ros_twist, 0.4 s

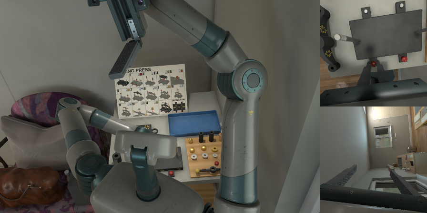R -2 -6 1904, -93 -35 9, 1 -25 -97, 128. L 395 279 894, 0 0 -100, 53 -84 0, 21. Base. Camera -316 -307 2119, 63 41 -66, 49 -87 -7

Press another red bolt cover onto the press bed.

right_twist: {linear: {x: 0.000, y: 0.000, z: 0.000}, angular: {x: 0.00, y: 0.00, z: 0.00}}
right_gripper: {position: 0.128}
left_twist: {linear: {x: -0.002, y: 0.001, z: -0.022}, angular: {x: 0.00, y: -0.02, z: 0.00}}
left_gripper: {position: 0.000}
cmd_vel: {linear: {x: 0.000, y: 0.000}, angular: {z: 0.000}}
